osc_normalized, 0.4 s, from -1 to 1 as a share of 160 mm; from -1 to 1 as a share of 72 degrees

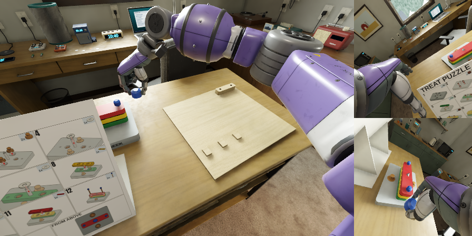R 615 -103 145, 0 0 -100, 43 90 0, 18, tips 15 23 124, 15 67 125, 7 44 63, -10 44 55. L 453 398 348, 0 0 -100, -100 0 0, 96, tips 15 12 123, 21 -106 124, 4 -106 125, -13 -107 122. Base. Head -27 45. Camera 178 -37 440, 62 -32 -71, -46 -89 0

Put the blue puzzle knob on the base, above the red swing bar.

[0.055, 0.572, 0.114, -0.001, 0.004, 0.123, 0.95, 0.000, 0.000, 0.000, 0.000, 0.000, 0.000, 0.000, 0.000, 0.000, 0.000, 0.000, 0.000, 0.000, 0.000, 0.000, 0.000, 0.000, 0.000, -1.00, 0.000, 0.000, 0.000, 0.000, 0.000, 0.000, 0.000, 0.000, 0.000, 0.000, 0.000, 0.000, 0.000, 0.000, 0.000, 0.000, 0.000]
